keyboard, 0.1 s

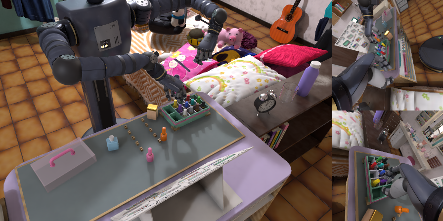R 54 717 847, 3 100 -2, 100 -3 -8, 24, tips 15 27 125, 24 66 125, 6 67 126, -10 40 63, -21 39 55. L 198 670 1094, 0 100 0, 54 0 84, 24, tips 15 -27 124, 24 -66 125, 6 -66 125, -10 -40 66, -21 -39 60. Base. Camera 831, 2 68 73, 100 -3 0

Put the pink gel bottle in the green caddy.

R> a8 r2 s21 q1 x1 ring 0 0 1 little 0 0 2
